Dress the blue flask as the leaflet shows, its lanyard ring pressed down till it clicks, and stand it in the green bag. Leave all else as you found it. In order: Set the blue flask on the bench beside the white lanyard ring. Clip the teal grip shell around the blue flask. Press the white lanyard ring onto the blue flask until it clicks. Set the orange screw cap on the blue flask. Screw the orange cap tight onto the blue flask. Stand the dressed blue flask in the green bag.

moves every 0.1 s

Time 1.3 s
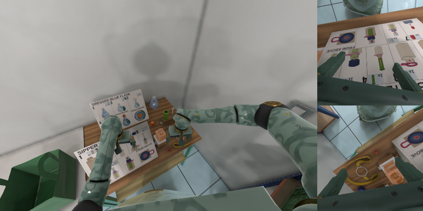C544 R525648329501600500401501489110e589566308 L446649319500600500401500488110e442614249

hold
L501496503502500500500
L502490507504500500500
L503481515509501501500
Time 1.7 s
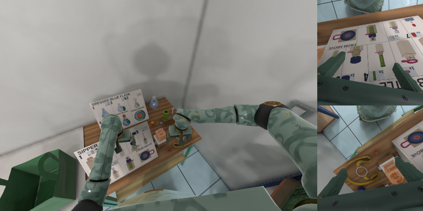C544 R525648329501600500401501489110e589566308 L446646322499600504401500488110e443614250

L505472523513502501500
R500499499 L506466528516502501500
L507463530517502501500
L506468525515501501500
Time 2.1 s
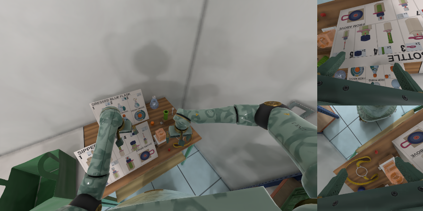C544 R525648329501600500401501489110e589566308 L449632334498596527400500491110e440613254

L504477517511501501500
L502487509506501501500e492498505
hold
L500499501
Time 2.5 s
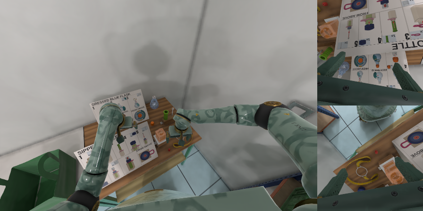C544 R525648329501600500401501489110e589566308 L449628337497594534400500492110e438612257

hold
hold
Le487499502
Le467496507
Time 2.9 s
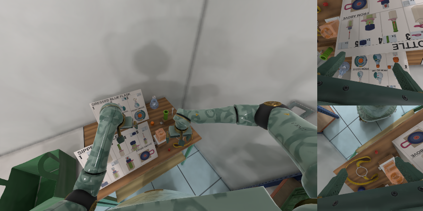C544 R525648329500600500401500489110e588566308 L450628337497594534400500492110e436612257

L499500499e453491511
Le450486514
L500500499e450480516
Le452475518
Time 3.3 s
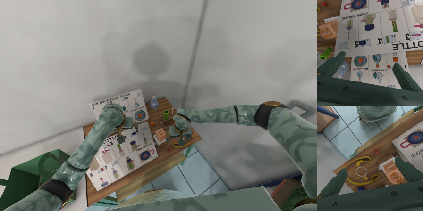C544 R525648329501600500401501489110e589566308 L450628337496594535400499492110e416606263

L500500499e455470519
L499501498499501499500e459467520
Le464464520
Le470462520
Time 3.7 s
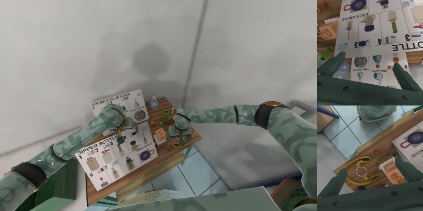C544 R525648329501600500401501489110e589566308 L450628337497594535400500492110e399593271

L500500499e475461520
Le480460520
L499500499e484460519
L499499499499500500500e488460518
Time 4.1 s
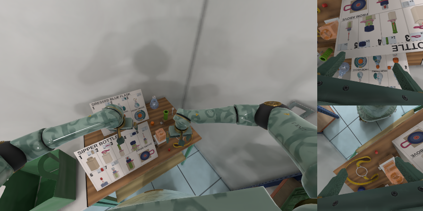C544 R525648329501600500401501489110e589566308 L450628337497594535400500492110e390576279

Le493460518
L499499499e496460517
Le499460516
Le500472511
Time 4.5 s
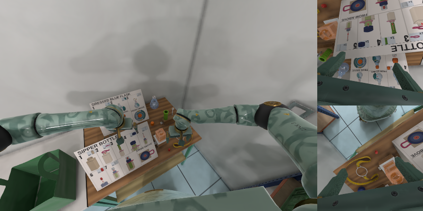C544 R525648329501600500401501489110e589566308 L449628337497594535400500492110e389560286

L499499500
hold
hold
hold
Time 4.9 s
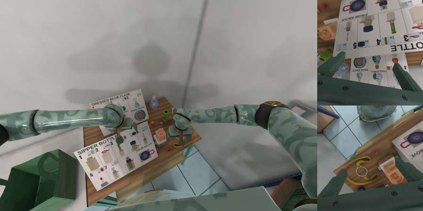C544 R525647329501600500401501489110e589566308 L449627337497594534400500492110e389557287

L496498502497498499500
L490496505494497498500
L481493510489495497500
L474490514485493497500
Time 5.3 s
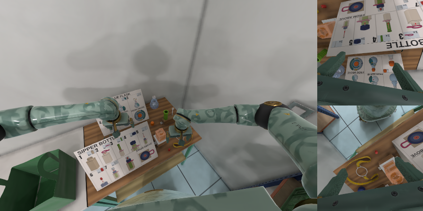C544 R525648329501600500401501489110e589566308 L444625340499597523401502487110e387554287

L470488517483491496500
L469487518482491496500
L469487517482491497500
L472487515483492498500
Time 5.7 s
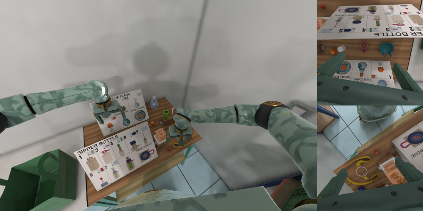C544 R525648329501600500401501489110e589566308 L432621347503600501403503475110e389550289

L479490511487494499500
L486493507492496500500
L493496503496498500500
L498499500499499500500
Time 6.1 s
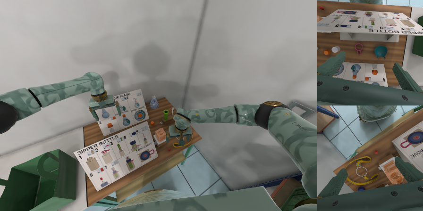C544 R525648329501600500401501489110e589566308 L425618350505599486405501468110e394549293

hold
hold
B500499501
B502493510
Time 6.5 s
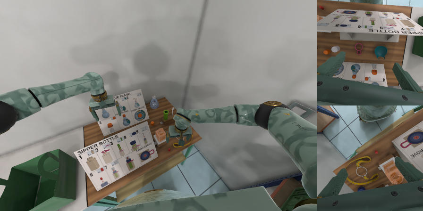C544 R525648329501600500401501489110e589566308 L425618350505599487405500468110e394549293

B507482527
B512470545
B515462556
B516459561
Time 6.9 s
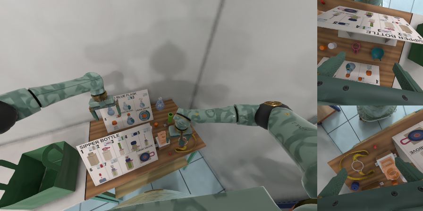C544 R525648329501600500401500489110e588566305 L425618350505599487405500468110e392549294

B515460559
B512467549
B508478533
B504490515
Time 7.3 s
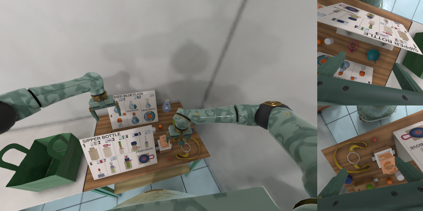C544 R525648329500600500401500489110e588566308 L425618350505599487405500468110e393549292

L498499499
hold
hold
R501500500
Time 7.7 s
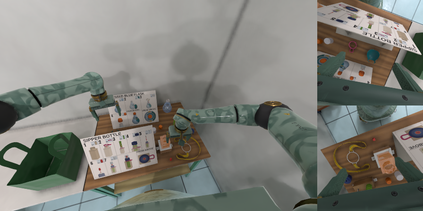C544 R525647329501600500401501489110e589566309 L425618350505599487405500468110e394549293

hold
hold
hold
R500499505502506501500 L502504501502501500500
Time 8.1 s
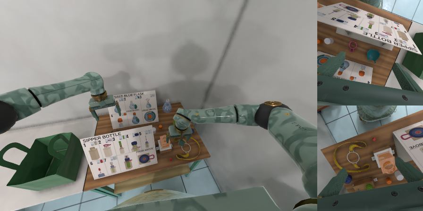C544 R525648329500600500401500490110e589566308 L425618350505599487405500468110e394549293

R502499513504513502500 L505510505506503501500
R504500525507525505500 L509519510511506502500
R504500535509535508500 L510525515514508503500
R505499542510541511500 L509528517516509504500
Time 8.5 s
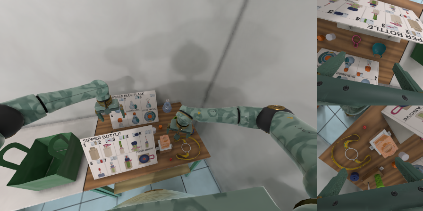C544 R526647341494599512405491530110e591568306 L429627355500600503403501477110e394553292

R506498545510544514475 L506526518516509504500
R506499546510544516500 L504518513511506502500
R506499546509544518500 L502510508507503501500
R505498546508543520500
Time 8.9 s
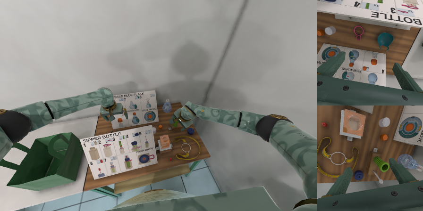C544 R528647360485594531446466577085e593575302 L430634360498599517401500485110e396558292

R505497546507542522500 L500501501
R505497545506541525500
R506497545505540527500
R506497546504539529500
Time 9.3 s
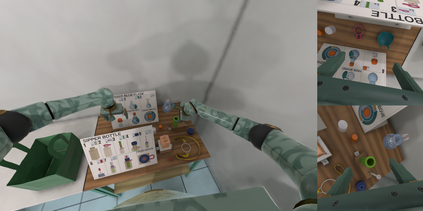C544 R530646380476584549513453587085e589583298 L430634360498599517401500485110e396558292

R506497545504537530500
R506497545503536532500
R506497544502534533500
R506497542501531534500
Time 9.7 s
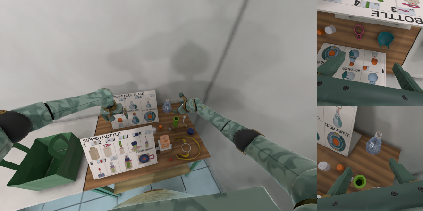C544 R533645399469569565572473564085e579590298 L430634360498599517401500484110e396558292

R506497538500527532500
R504498529500520525500
R502499518501513516500
R501499509501507507500
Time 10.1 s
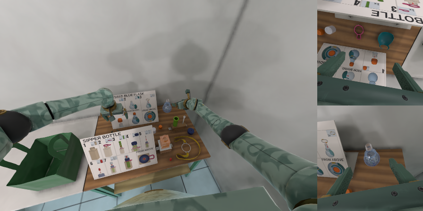C544 R534644409466560573590499544085e567589302 L430634360498599517401500484110e396558292

R501499503501502502500
hold
hold
hold
hold
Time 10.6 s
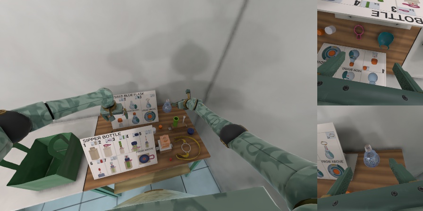C544 R534644410466558574591500542085e566588302 L430634360498599517401500484110e396558292

R500498499e500504498 L500499499
Re502506498
Re504507499 Le498501501
R500500500e505508499 Le498502501
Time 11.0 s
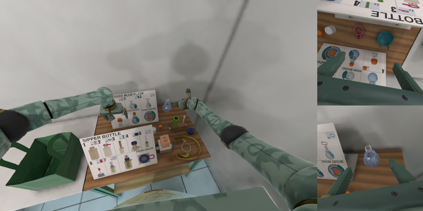C544 R534643410466558574591500542085e567589302 L430632360498599517401500484110e395558292

Re506510499 Le498503500
Re507511498 Le497505500
R500498500e507511498 Le497505500
Re507512499 Le497505500
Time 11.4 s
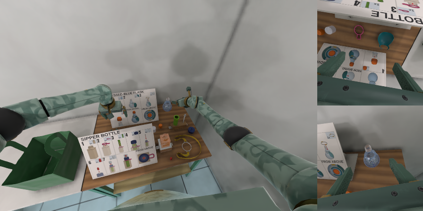C544 R534638410466559574591500542085e570589301 L430628360498598517401500485110e394555292

Re508514499 L500499500e497506501
Re509515499 L499499500e496507501
Re509515499 Le496507501
R499498500e508515500 Le496508501
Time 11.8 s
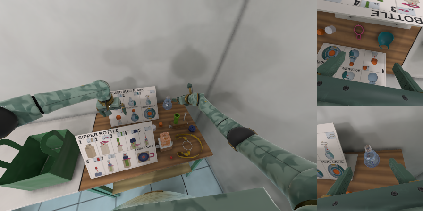C544 R534632409466559573591500542085e573588299 L430621359498598517401500485110e392551291

Re508516500 Le496509501
Re509517501 Le496509501
R500499500e509517501 Le496509501
Re509517502 Le497510501
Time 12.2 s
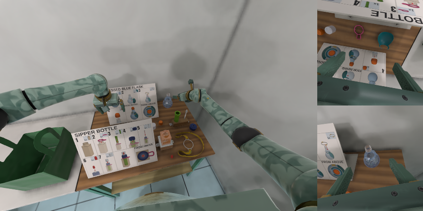C544 R534624408466559574591500542085e577588299 L430614358498598517401501484110e391548290

Re508517503 L500499500e497510502
Re508517503 Le497510502
Re508516503 L500499500500500501500e497510502
R500499500e507516504 Le497510502
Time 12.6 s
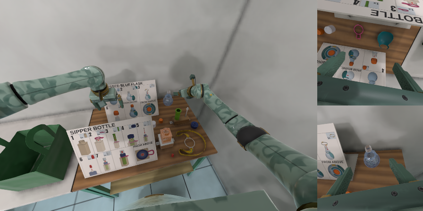C544 R535614407466559574591500542085e581586299 L430604357497598517401500485110e389542289

Re507515505 Le497510502
Re507515505 Le497510501
Re507515505 Le497510502
R500499500e507515505 Le497510502
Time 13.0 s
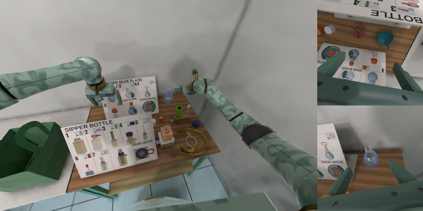C544 R535605405466559574591500542085e584583299 L431595355497598517401500485110e388537288

Re506515506 L499500500e497510502
Re506515506 Le497510502
Re506515506 Le498510502
Re506515507 Le498510502
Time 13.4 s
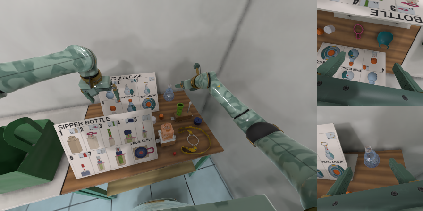C544 R535597403466559573591500542085e587581299 L431587353497598517401500485110e387533287

Re506514507 Le498510503
Re505514507 Le498511503
Re505513508 L500499500e499510503
Re505513508 Le499510503
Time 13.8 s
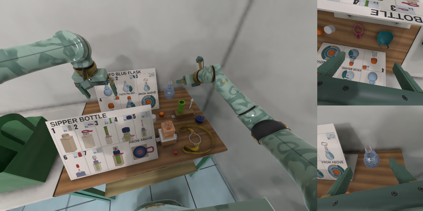C544 R536586399466559574591500542085e590577299 L431576349497598517401500485110e387527284

R500499500e504513508 Le499510503
Re504513508 L500500500e499509503
Re504513509 Le499510503
Re504513509 Le499510503
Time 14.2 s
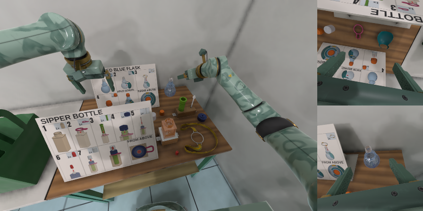C544 R536577396466559573591500542085e592573299 L432567346497598517401500485110e387522282

R500500500e504513509 Le499510503
Re504512509 Le499510503
Re503510508 L500500500e500509503
Re502509507 Le500507502
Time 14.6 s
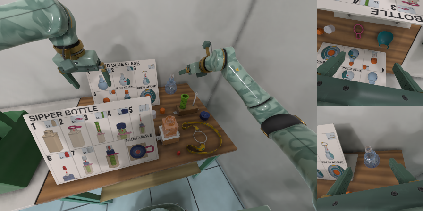C544 R536569392466559573591500542085e594569300 L432558343497598517401500485110e386518280

Re502508506 Le500506502
Re502507505 Le500506502
R500501500500500501500e502506505 Le500505502
Re501506504 Le500504502
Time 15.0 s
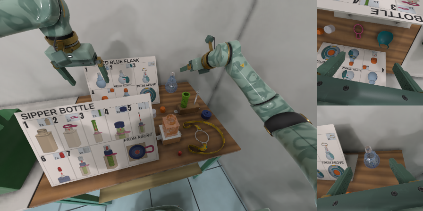C544 R537564390466558573591500542085e595567300 L432553341497598517401500485110e387515278

Re501505504 L500501499e500504502
Le500503501
L499501500
Re500502502 Le500502501
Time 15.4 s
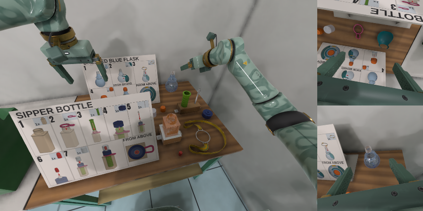C544 R537561389465558573591500542085e595566300 L432551340497598517401500485110e387514278

hold
hold
hold
hold
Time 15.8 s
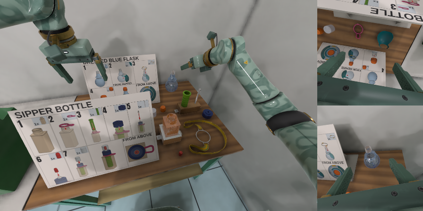C544 R537561389465558573591500542085e595566300 L432550339497598517401500485110e387513278

hold
hold
Re505494500
R499500499e513483500
Re517474499
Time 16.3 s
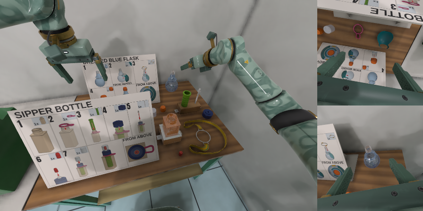C544 R537561389466558573591500542085e598563300 L432550339497598517401500485110e387513278

R500499499e517471498
Re515471497
Re512472497
Re511470497
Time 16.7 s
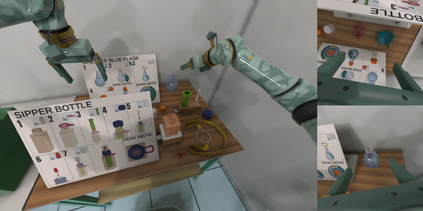C544 R537561389466558574591500542085e604551299 L432550339497598517401500485110e387513278

R500500499e508471498
Re506473498
R499499499500499500500e504472498
Re502472498
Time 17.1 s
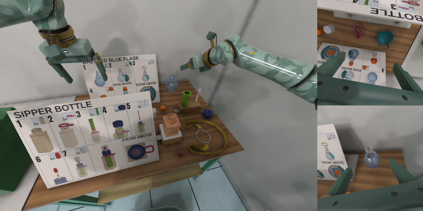C544 R536560389466558574591500542085e607538298 L432550339497598517401500485110e387513277

Re501472497
Re500473497
Re497472498
Re495470498
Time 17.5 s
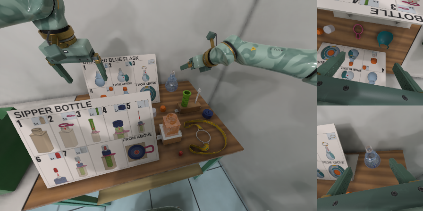C544 R537561389466558574591500542085e607527297 L432550339497598517401500485110e387513278

R500499499e495475498
hold
hold
hold
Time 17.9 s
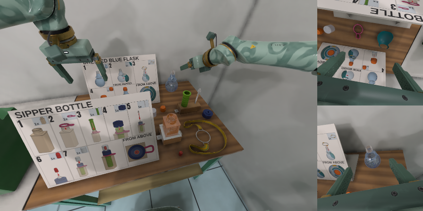C544 R537561389466558574591500542085e605521297 L432550339497598517401500485110e387513278

hold
R497503503499501500500
R494507509498503500500
R489514517497506499500
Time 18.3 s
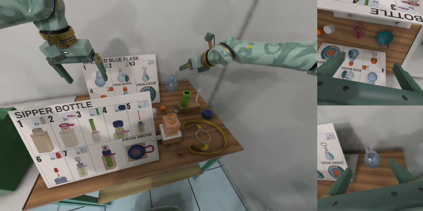C544 R535562391467559573592501540085e603521299 L432550339497598517401500485110e387513278

R485520524496509498500
R482523528496510498500
R482524529496511499500
R482524530496511499500
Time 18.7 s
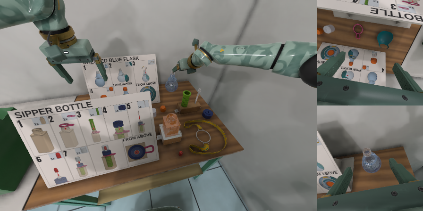C544 R530570401477564573596501529085e587524308 L432550339497598517401500485110e387513278

R483524530497511498493
R483523529497510498500
R485522527498509499475
R489519522499507499500
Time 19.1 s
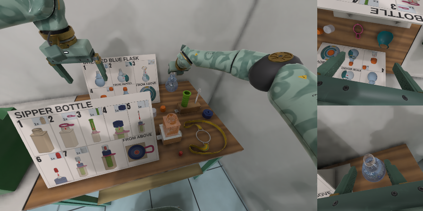C544 R522582415490569572599500513060e566533315 L432550339497598517401500485110e387513278

R493516518500505499500
R497510512
R499506507
hold
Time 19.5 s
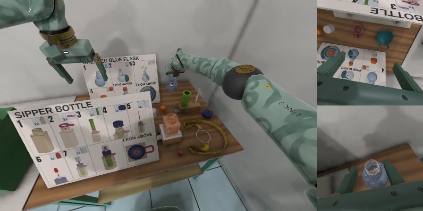C544 R520587420494569572600500509060e553540316 L432550339497598517401500485110e387513278

R500500501500500500500
hold
hold
hold
hold
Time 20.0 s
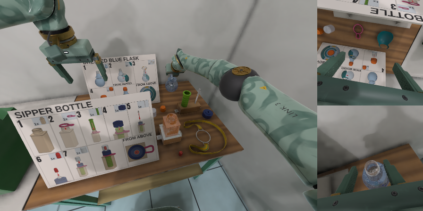C544 R520587421494569572600500509060e552541315 L432550339497598517401500485110e387513278

R501499499
hold
hold
hold
R501498500
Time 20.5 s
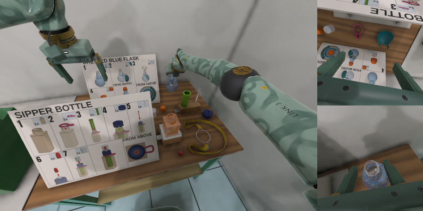C544 R520587421494569572600500509060e552540316 L432550339497598517401500485110e387513278

R502497500
R502497500
R502497500
hold
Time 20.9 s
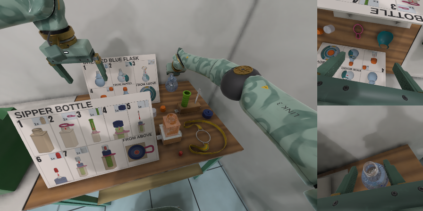C544 R521587421494569572600500509060e553540316 L432550339497598517401500485110e387513278

hold
hold
R500499499501500500460
R500499499501500500460
R500499500500500501460
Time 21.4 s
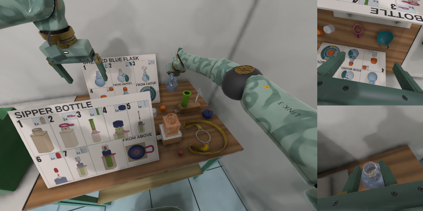C544 R521586421494569572600499509030e554540316 L432550339497598517401500485110e387513278

R500499500500500501470
hold
hold
R500498499
